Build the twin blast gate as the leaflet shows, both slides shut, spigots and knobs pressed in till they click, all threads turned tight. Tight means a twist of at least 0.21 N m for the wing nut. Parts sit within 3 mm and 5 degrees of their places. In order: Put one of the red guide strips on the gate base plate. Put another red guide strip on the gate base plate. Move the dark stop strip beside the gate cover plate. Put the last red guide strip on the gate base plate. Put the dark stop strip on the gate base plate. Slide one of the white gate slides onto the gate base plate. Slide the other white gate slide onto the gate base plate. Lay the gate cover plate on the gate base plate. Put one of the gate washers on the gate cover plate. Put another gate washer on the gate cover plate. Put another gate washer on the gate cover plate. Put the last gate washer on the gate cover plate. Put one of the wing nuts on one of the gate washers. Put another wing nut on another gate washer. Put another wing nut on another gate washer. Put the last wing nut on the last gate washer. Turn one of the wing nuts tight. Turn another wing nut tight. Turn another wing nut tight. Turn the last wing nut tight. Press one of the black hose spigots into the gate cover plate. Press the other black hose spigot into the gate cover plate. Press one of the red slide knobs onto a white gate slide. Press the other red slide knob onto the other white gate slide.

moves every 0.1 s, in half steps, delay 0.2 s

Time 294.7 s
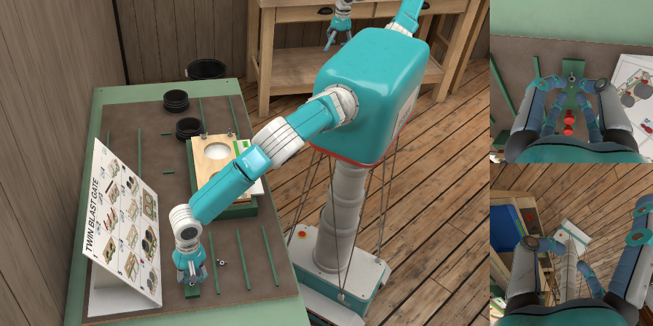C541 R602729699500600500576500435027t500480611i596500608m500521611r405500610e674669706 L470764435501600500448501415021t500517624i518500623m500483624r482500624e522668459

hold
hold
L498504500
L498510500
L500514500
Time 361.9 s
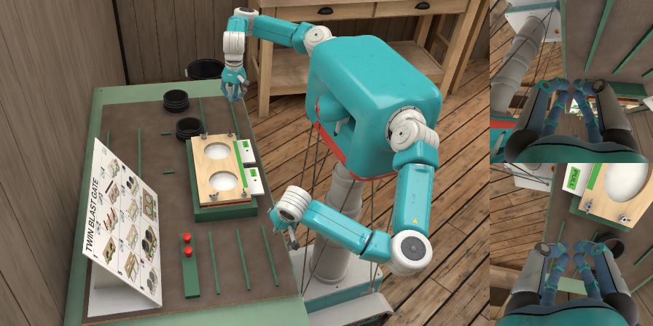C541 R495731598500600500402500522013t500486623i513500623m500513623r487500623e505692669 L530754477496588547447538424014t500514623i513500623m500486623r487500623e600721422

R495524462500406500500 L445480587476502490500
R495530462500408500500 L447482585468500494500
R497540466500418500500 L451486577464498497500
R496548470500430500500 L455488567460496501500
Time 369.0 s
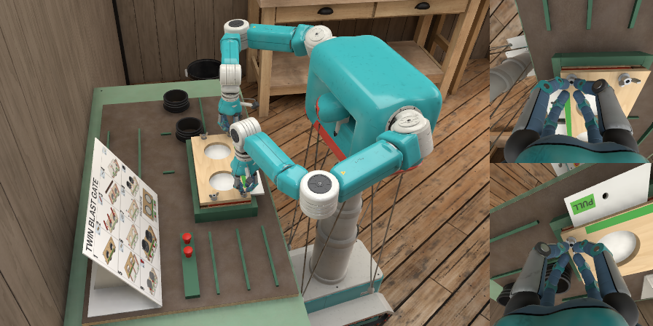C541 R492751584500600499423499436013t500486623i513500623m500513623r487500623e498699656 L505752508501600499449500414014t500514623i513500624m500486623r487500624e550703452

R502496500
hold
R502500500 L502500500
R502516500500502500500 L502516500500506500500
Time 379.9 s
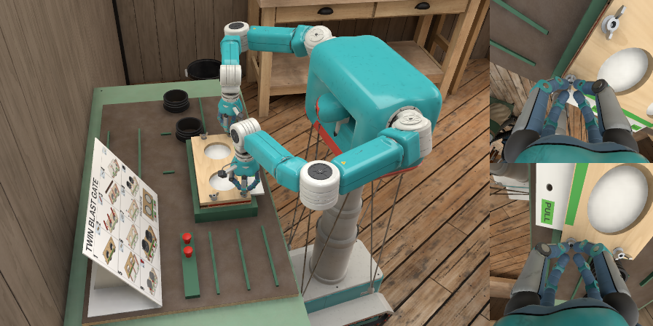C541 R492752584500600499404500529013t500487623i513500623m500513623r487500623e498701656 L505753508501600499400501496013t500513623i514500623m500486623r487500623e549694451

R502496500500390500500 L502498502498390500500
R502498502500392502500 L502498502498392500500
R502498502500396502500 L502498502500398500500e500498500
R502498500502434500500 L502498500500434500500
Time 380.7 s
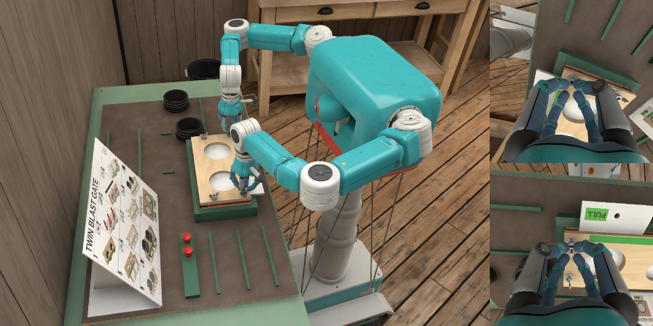C541 R492752584500600500447500415013t500487623i513500623m500513623r487500623e498698656 L505753508501600500476500403013t500513623i514500623m500486623r487500623e549694451

R502516500500502500500 L504516500500506500500
R502532500500510500500 L502530500500518500500
R502524500500548500500 L502524500500554500500
R500506500500588500500 L502506500500590500500
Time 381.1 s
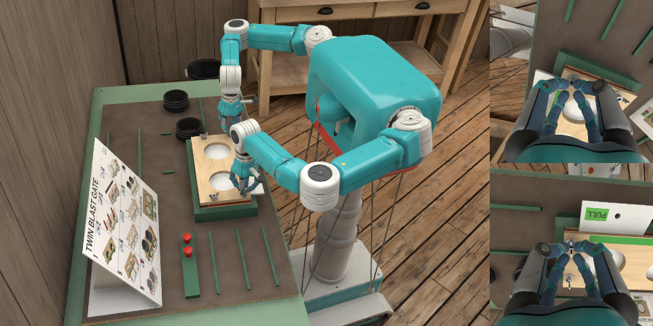C541 R492754584500600499447499415013t500487623i513500623m500513623r487500623e498699656 L505754508501600500475500403013t500513623i514500623m500486623r487500623e549695451

R502498502500610500500m500501500 L502498502500608500500
R502498502500612500500 L500498502502612500500
R502498500500612500500 L500498502502612500500
R502498500498612500500 L502498502502612502500
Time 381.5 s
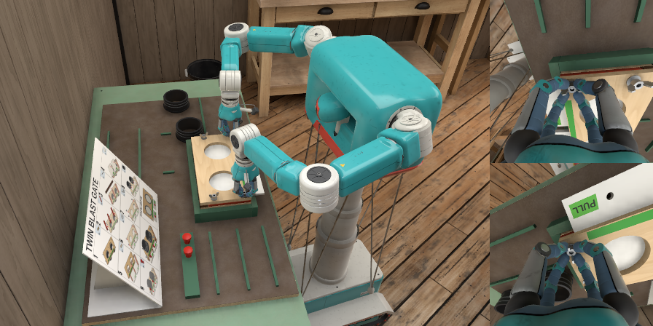C541 R492757584500600499411500455014t500487623i513500623m500514623r487500623e498703655 L505758508501600499427500431014t500514623i514500623m500486624r487500623e549696452

R502498502498614500500m500499500 L502496502500614502500
R502498502500612500500 L502496502500612500500
R502498502500612500500 L502498504500612500500
R502498502500612500500 L502498502502612500500
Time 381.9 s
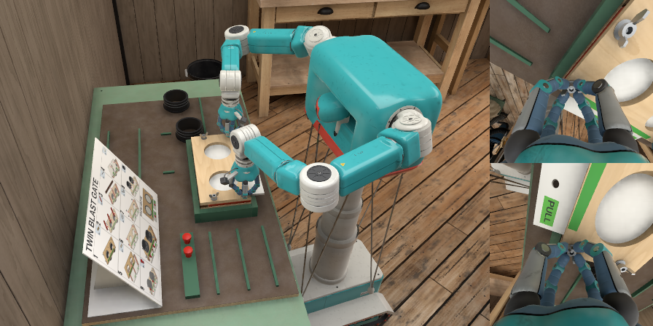C541 R492757583500600499407500535014t500487623i513500623m500514623r487500623e499705656 L505758508501600499400501507014t500514623i514500623m500486624r487500623e549695452

R502498502500612500500 L502496502502614500500
R502498500500612500500 L502496502500614500500m500501499
R502498500500612500500 L502498502500612500500
R502498502500612500500 L502498502500610500500
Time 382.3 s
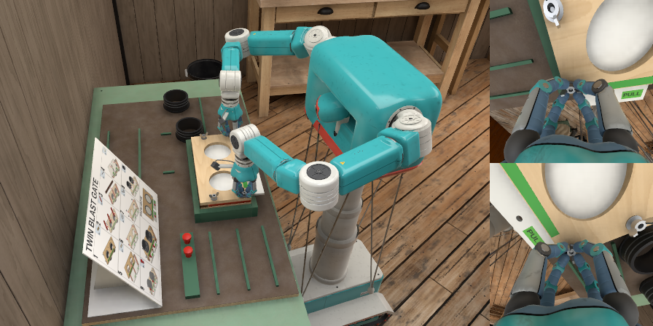C541 R492757584500600499462501593014t500486623i513500623m500514623r487500623e499708655 L505758508501600500438501578014t500513623i514500623m500486624r487500623e549694452

R502498500500612500500 L502496500502612500500
R502498500498612500500 L502496500502612500500
R502498502498612500500m500499500 L502498500500612500500
R502498500500612500500 L502498500500612500500m500503499
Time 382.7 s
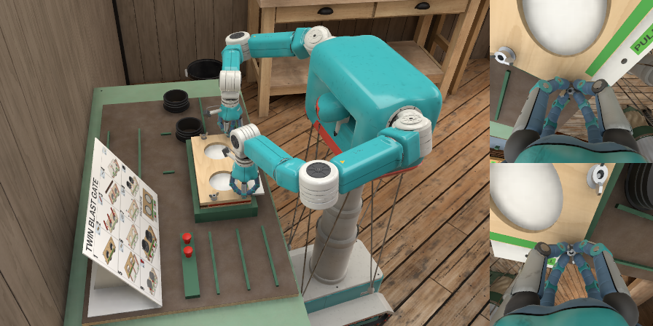C541 R492757583500600500543500590014t500486623i513500623m500514623r487500623e500711655 L505758508501600499516500599015t500513623i514500623m500485624r487500623e549694452

R502498500500612498500 L500498502500612500500
R502498500500612500500e498496500 L500496502502612500500
R502498500500612500500e496488502 L502496502502612500500
R502496500500612500500 L502498502502612500500
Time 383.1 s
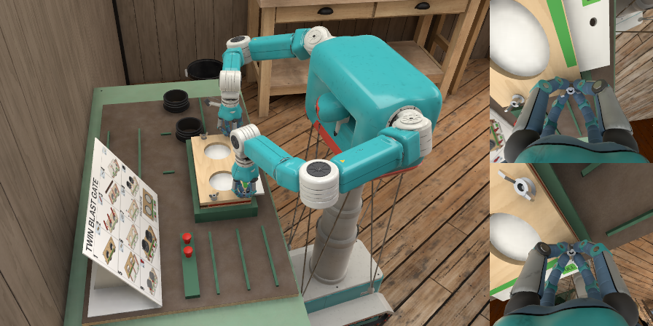C541 R492757584500600499595500530014t500486623i513500623m500513623r487500623e501715655 L505758508501600499583500556014t500513623i514500623m500486623r487500623e549693452

R502498502500612500500 L502498502500612500500
R502496502500602500500 L502494502500602500500
R502478500500552500500e494478502 L502478502500552500500m500502499
R502464502500490500500e488454504 L502462502500490500500
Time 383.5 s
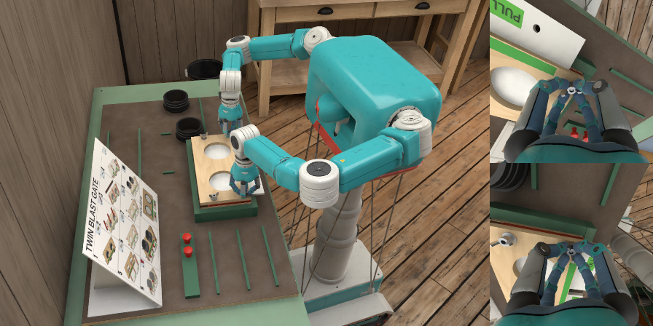C541 R492757584500600499587500450014t500486623i513500623m500513623r487500623e501715655 L505758508501600499597499477014t500513623i514500623m500487623r487500623e549693452

R502468502500438500500t500502499m500499499 L502468502500438500500
R502488500500406500500t500501499m500500499 L502488500500406500500m500501500
R500496500500392500500t500499500 L502498500498392500500m500499500
R502498500500390500500t500499500m500501500 L502498500498390500500m500498501
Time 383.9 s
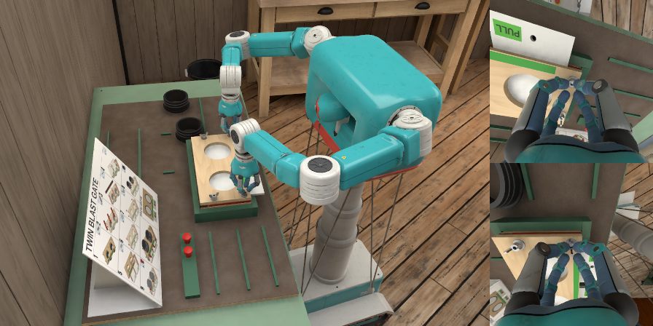C541 R492752584500600499585500448013t500487623i513500623m500513623r487500623e499709655 L505753508501600500596499474012t500513623i514500623m500488622r487500623e549690452

R502496500500390500500 L502496500500390500500
R502496502500392502500 L502498500500392500500
R502498502500390502500 L502498500498390500500
R502498500500390500500 L502498500498390500500
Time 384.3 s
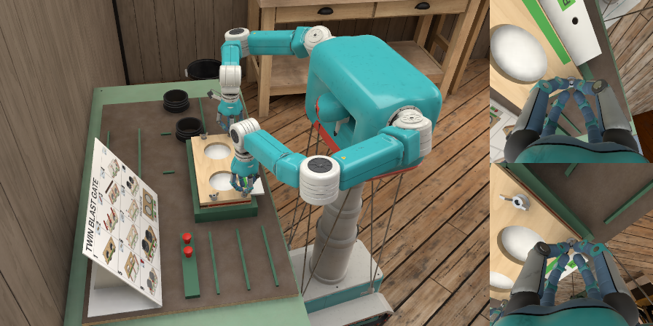C541 R492752584500600499597500524014t500486623i513500623m500513623r487500623e499706655 L505753508501600500586499551013t500513623i514500623m500487623r487500623e549690452

R502498500500390500500 L502496502500390502500
R502498500500390500500 L502498500500388502500e498494502
R502496500500390500500 L502498500498390500500
R500496502500390502500 L500496500498390500500
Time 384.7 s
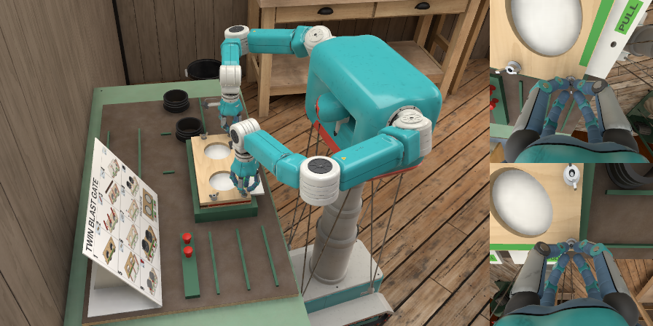C541 R492752584500600499549501587014t500486623i513500623m500513623r487500623e499704655 L505753508501600500522500597013t500513623i514500623m500487623r487500623e549690452

R500498502500390502500 L502496500500390500500
R502498500500390500500 L502496500500392500500
R502496500500390500500 L502498500500390500500
R502496500500392500500 L502498502498390500500
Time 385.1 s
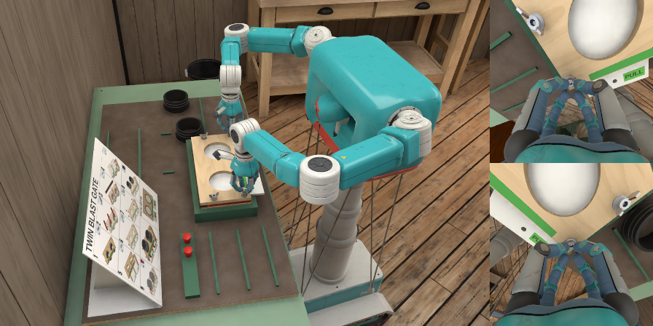C541 R492752584500600499470501595014t500486623i513500623m500513623r487500623e498702656 L505753508501600499444501583013t500513623i514500623m500487623r487500623e549689452

R502498500500390500500 L502498502498390500500
R502498500500390500500 L502496500498390500500
R502498502500390502500 L502496500500390500500
R502496502500390502500 L502498500500392500500
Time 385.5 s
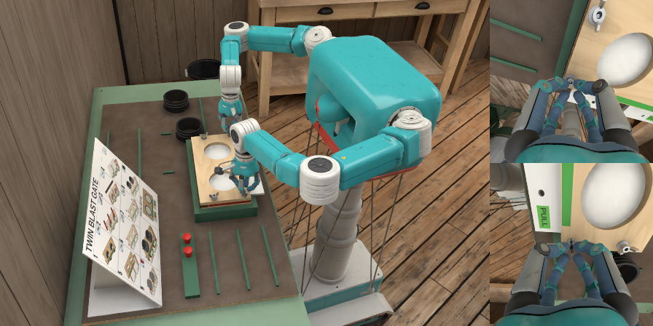C541 R492752584500600499410501544014t500486623i513500623m500513623r487500623e498701656 L505753508501600499401501517013t500513623i514500623m500487623r487500623e548690452

R502496500500390500500 L502498500498390500500
R502498500502392500500 L502498500498390500500
R500498500500388500500 L502498502498388500500
R502498500500396500500 L502498502500396500500
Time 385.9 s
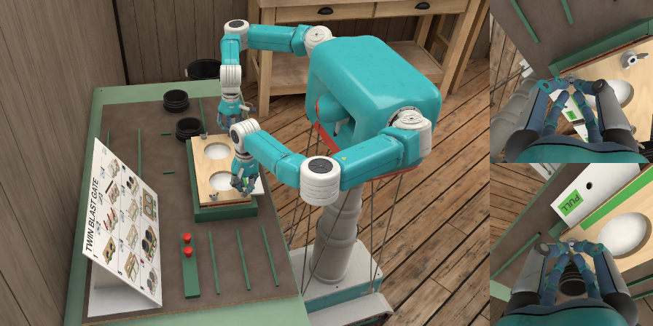C541 R492752584500600499406500466014t500486623i513500623m500513623r487500623e498699656 L505753508501600500419501441013t500513623i514500623m500487623r487500623e549690452

R502496500500436502500 L500496500500436500500
R502496500500476502500 L500496500500476500500
hold
hold
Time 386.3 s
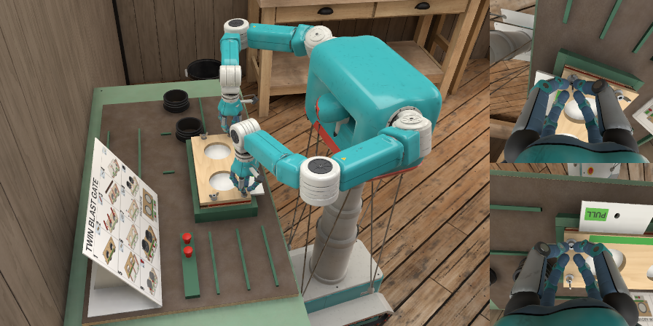C541 R492752584500600499448499414014t500486623i513500623m500513623r487500623e498698656 L505753508501600500475500403013t500513623i514500623m500487623r487500623e549690452

R502518502500506500500 L502516500500506502500
R502534500500518500500 L502534500500516502500
R502526500500554500500 L504526500500552500500
R502506500500590500500 L502506502500590500500
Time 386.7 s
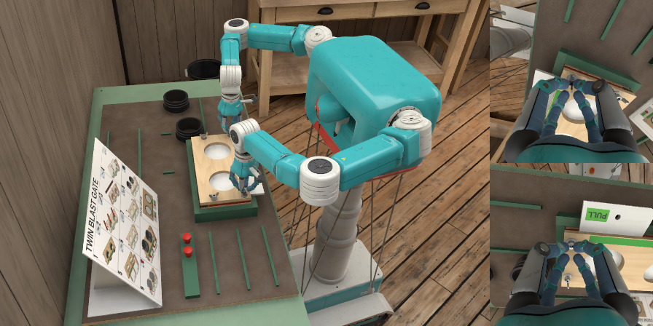C541 R492754584500600499449499414014t500486623i513500623m500513623r487500623e498699656 L505754508501600500476500403013t500513623i514500623m500487623r487500623e549691452

R502498500500608500500 L502498502500608500500
R502498500498612500500i500500499 L502498502500612500500
R502498502498612500500r501500500 L502498502502612500500
R502498502500612500500 L502498502502612500500
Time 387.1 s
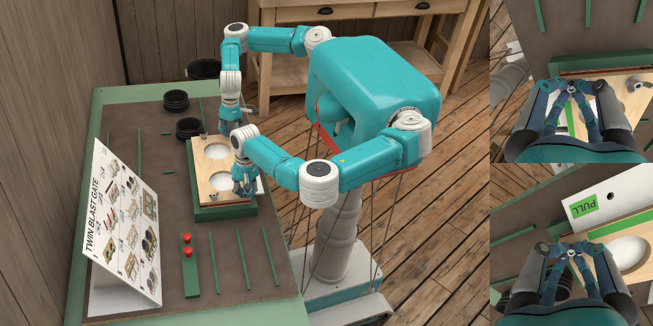C541 R492757583500600500411500455014t500486623i513500623m500513623r486500623e498702655 L505758508501600499428500431014t500513623i514500623m500487623r486500623e548693452

R502498500500612500500 L502498500500612500500
R502498500498612500500 L502498500500614500500i498500500
R502496500498610500500 L502498500500612500500
R502496500500614498500 L500498500502612500500
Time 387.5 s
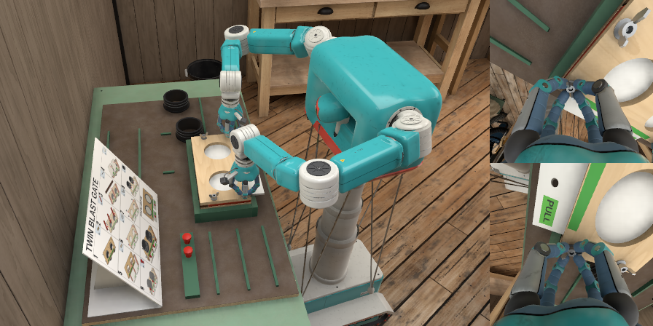C541 R492757584500600500407500536014t500486623i514500623m500513623r486500623e499705655 L505758508501600499400501507014t500513623i515500623m500487623r486500623e548693452

R502498500500612498500i499500500 L500498502502612500500i498500499
R502498500500612500500e502506500 L502498502502612500500i498500499
R502498502500612502500r501500499 L502498502502612500500
R502498502500612500500i499500500 L502498502502612500500
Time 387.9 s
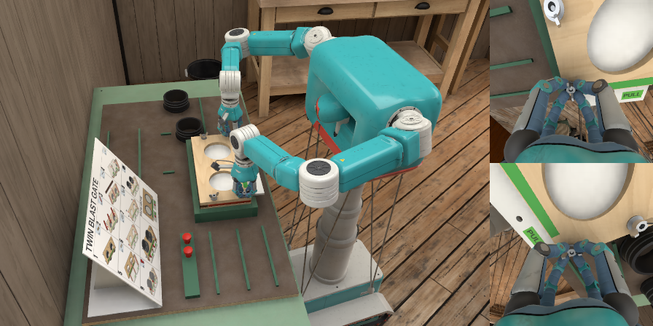C541 R492757583500600499463501593014t500486623i514500623m500513623r486500623e499708655 L505758508501600499437501578013t500513623i514500624m500486623r486500623e548692452

R502498500498612500500 L502498504500612500500
R502498500500614500500 L502498504500614502500
R502498502500614500500i498500500 L502496502502614500500
R502498502500612500500 L502496502502612500500
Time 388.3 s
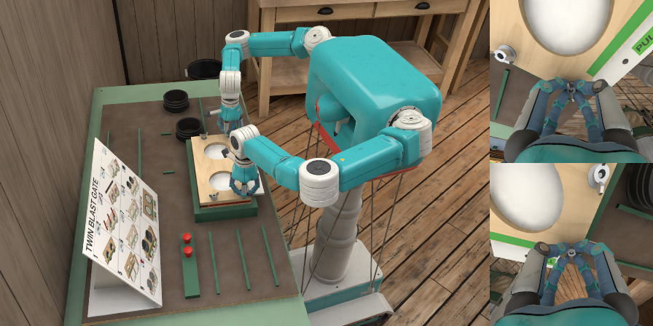C541 R492757583500600499542501591014t500486623i514500623m500513623r486500623e500710655 L505758508501600499514501599014t500513623i513500623m500486623r486500623e548692452

R502498502500610500500 L502496502500612500500
R502498500500612500500 L504498502500612500500
R502498500500614500500r502500500 L502498502500612500500
R502498500500612500500e498494502 L502498500502612500500
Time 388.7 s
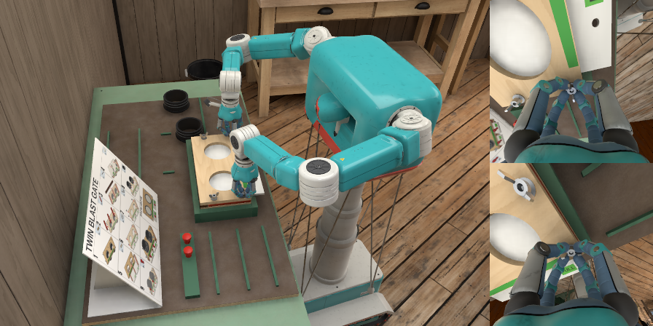C541 R492758584500600499595500530014t500486623i513500624m500513623r486500623e501713655 L505758508501600499583500556014t500513623i513500623m500486623r486500623e548692452

R502498500498612500500 L502496500502614500500r502500500
R502494500498604500500i499500499 L502494500500604500500
R502478502500550500500 L500478502500550500500r502500499
R502464500500490500500r502500499e488460502 L500464502500490500500i500500499
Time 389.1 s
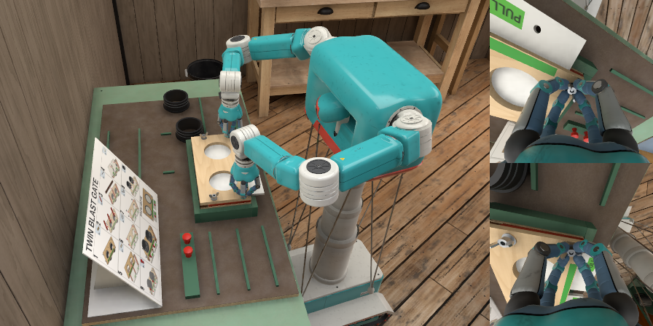C541 R492758584500600499586500450014t500486623i513500624m500513623r486500624e501714655 L505758508501600500597499477014t500513623i513500623m500486623r485500624e548691452

R502468500500438500500e486446504 L502468500500436500500i501500500e500478500
R502486502500406500500r501500500 L502486500498406500500i501500500
R502496502500392500500i501500500r499500500 L502496500498392500500
R500498500500392500500 L502498500500392500500r500500501
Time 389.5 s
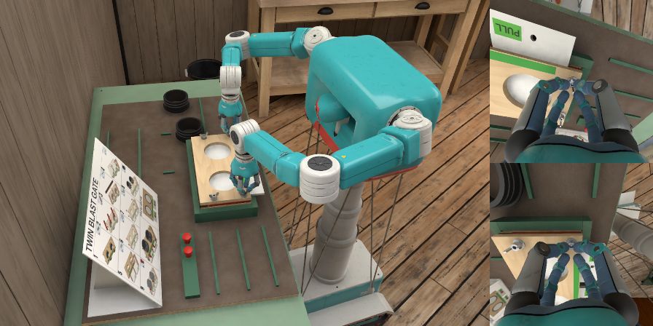C541 R492753583500600499585500448014t500486623i513500623m500513623r488500623e499708655 L505753508501600500597499475014t500513623i513500622m500486623r487500623e548688452

R500498500500392502500 L502498500500390500500
R502498500500390502500 L502498500498390500500
R502498502500390500500 L502498500498390500500
R502498502502390500500 L500498500498390500500
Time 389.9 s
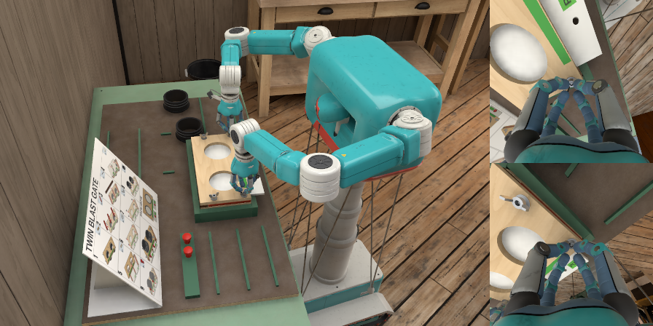C541 R492753583500600499597500525014t500486623i513500623m500513623r487500623e499706655 L505753508501600500585499552014t500513623i513500623m500486623r487500623e548688452

R502496500500390502500 L502498500500390502500r500500499
R502496500500388502500 L502496500500390502500
R502498500500390500500 L502496500500390500500
R502498500500390500500 L502498502500390500500e500492500
